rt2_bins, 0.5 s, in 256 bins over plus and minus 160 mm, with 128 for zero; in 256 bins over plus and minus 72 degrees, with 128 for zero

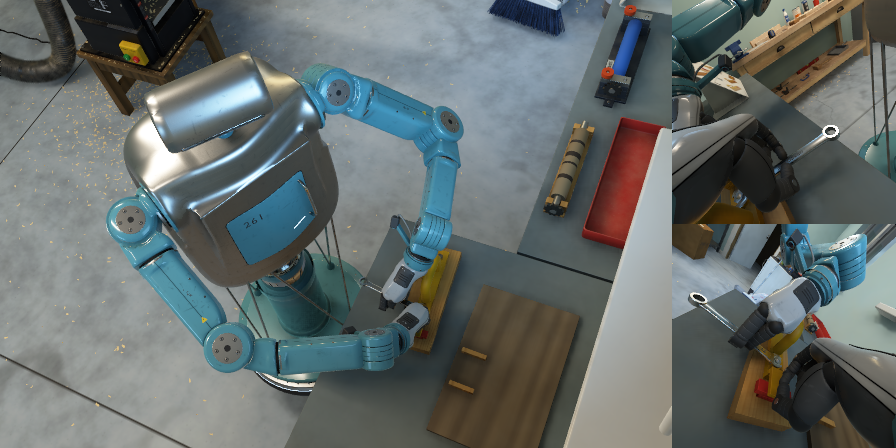R 473 103 42, -3 14 -99, -20 97 14, 0, tips 17 41 105, 20 51 107, 7 45 63. L 372 116 33, -22 -7 -97, -34 94 1, 2, tips 18 -34 106, 18 -58 109, 6 -44 64. Base. Camera 972 -217 1473, -49 21 -84, 61 78 -16

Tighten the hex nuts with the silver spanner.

0 128 128 128 128 128 128 255 128 128 128 128 128 128 128 128 128 126 134 128 128 128 117 255 128 128 128 128 129 127 128 128 128 128 128 128
